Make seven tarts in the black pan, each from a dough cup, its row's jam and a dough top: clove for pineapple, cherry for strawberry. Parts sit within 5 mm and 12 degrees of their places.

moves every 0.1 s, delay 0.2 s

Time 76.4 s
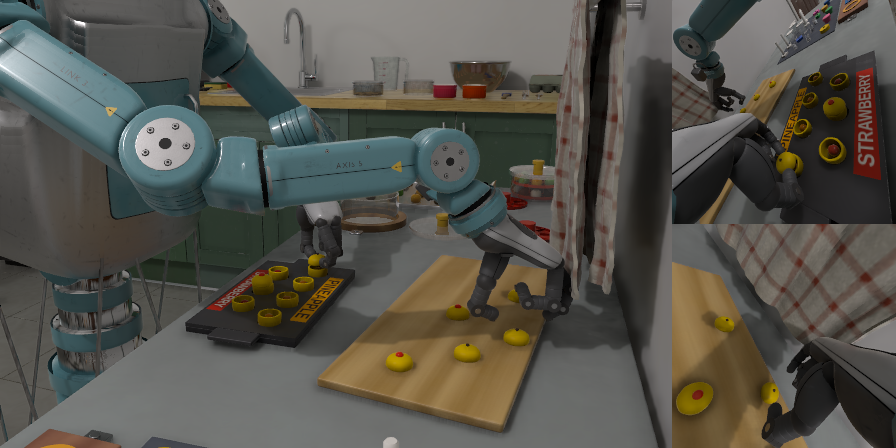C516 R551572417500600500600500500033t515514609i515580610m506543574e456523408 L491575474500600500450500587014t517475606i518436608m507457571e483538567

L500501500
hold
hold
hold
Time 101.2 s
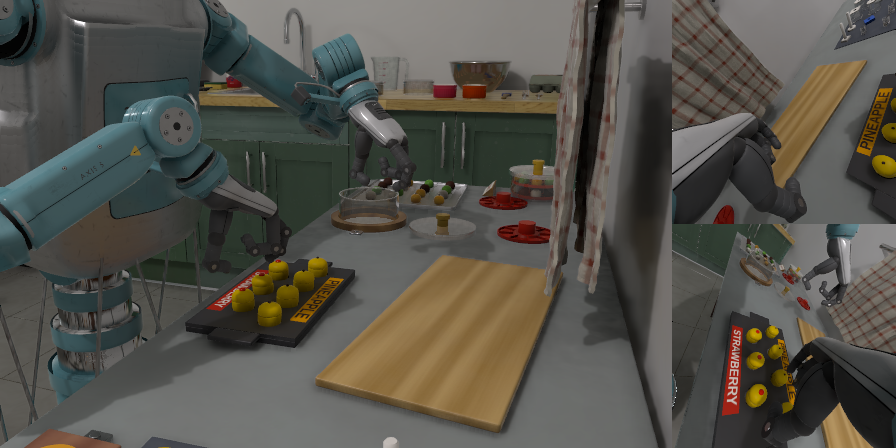C516 R469562440500600500584500554031t515515608i516579608m507543574e402539378 L515548485500600500428500570031t516485608i516421608m506457574e493526570

R512493464500514500500
R514499462500514500500
R518500462500513500500
R519501465499513500500
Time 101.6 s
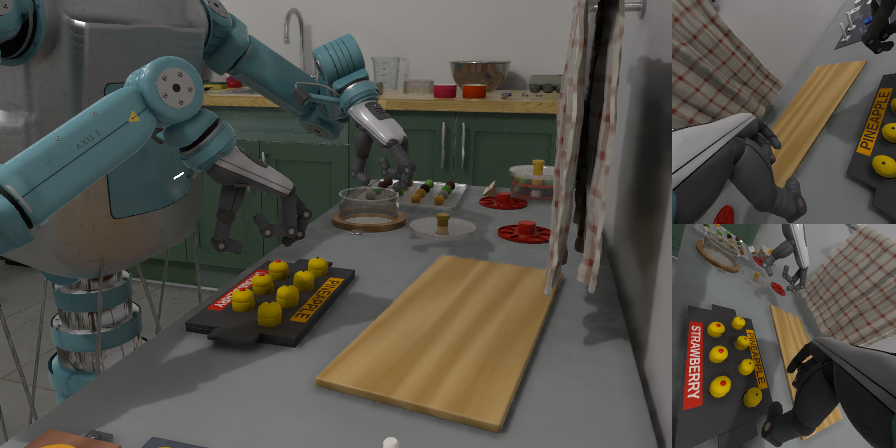C516 R476554427500600500593500536031t515515608i516579608m507543574e403534374 L515548485500600500428500570031t516485608i516421608m506457574e493526570

R517500469499513500500
R512500476500511500500
R508500484500508500500
R505500491
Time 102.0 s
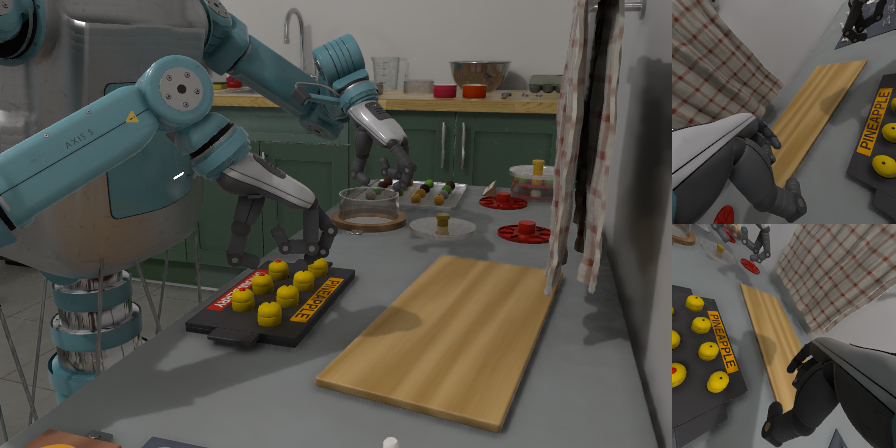C516 R483554413500600500598500518031t515515608i516579608m507543574e402532372 L515548485500600500428500570031t516485608i516421608m506457574e493526570

R503500496499502500500
hold
R500500500500500500500
hold
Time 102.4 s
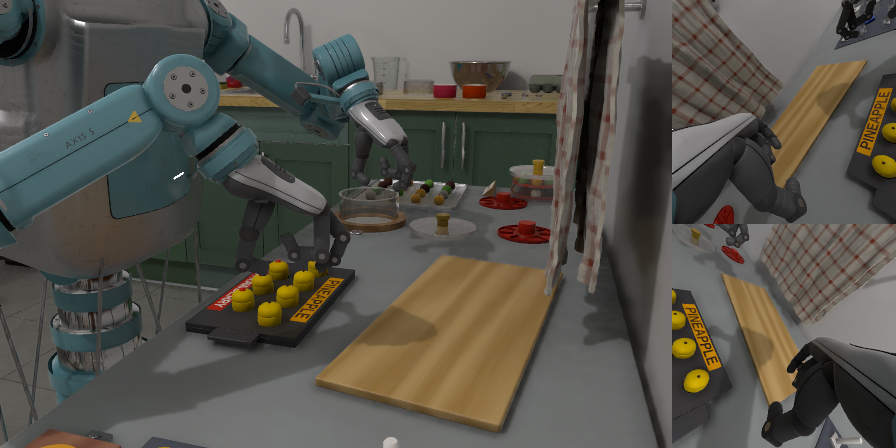C516 R485554408500600500599500510031t515515608i516579608m507543574e402531372 L515548485500600500428500570031t516485608i516421608m506457574e493526570

hold
hold
hold
hold
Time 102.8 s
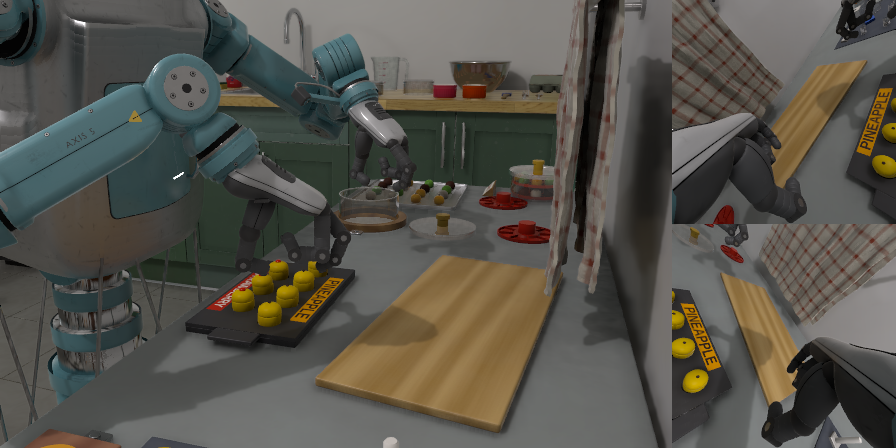C516 R486554408500600500600500510031t515515608i516579608m507543574e402531372 L515548485500600500428500570031t516485608i516421608m506457574e493526570

hold
hold
hold
hold
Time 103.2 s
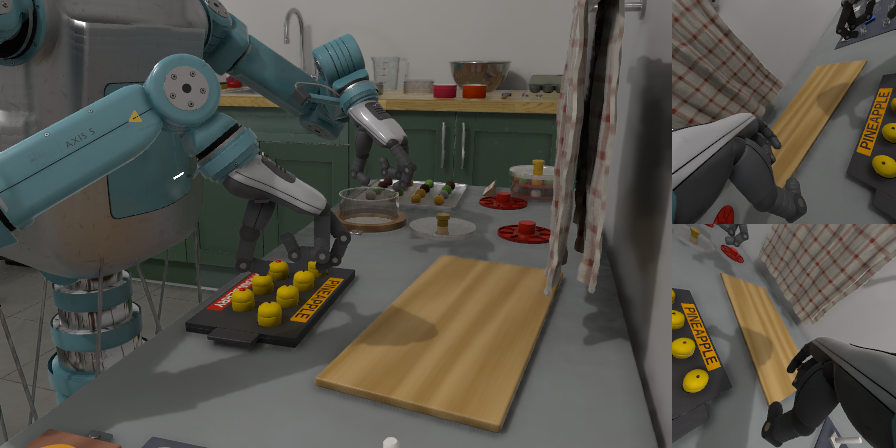C516 R485554408500600500599500510031t515515608i516579608m507543574e402531372 L515548485500600500428500570031t516485608i516421608m506457574e493526570

hold
hold
hold
hold
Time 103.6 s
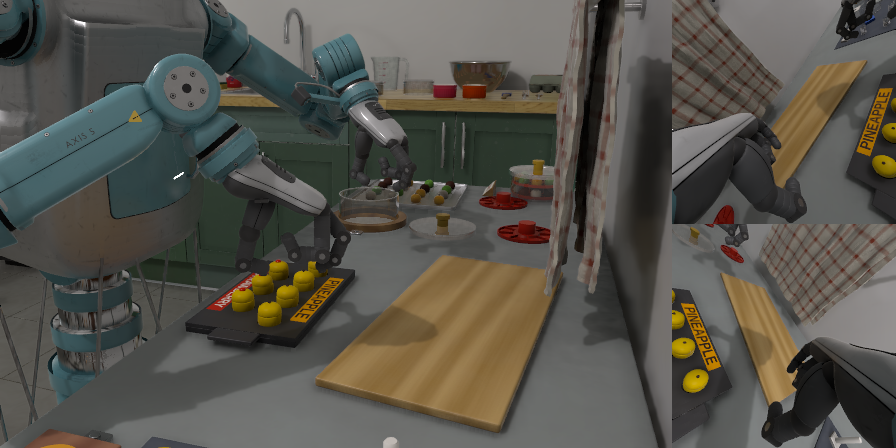C516 R485554408500600500599500510031t515515608i516579608m507543574e402531372 L515548485500600500428500570031t516485608i516421608m506457574e493526570

done
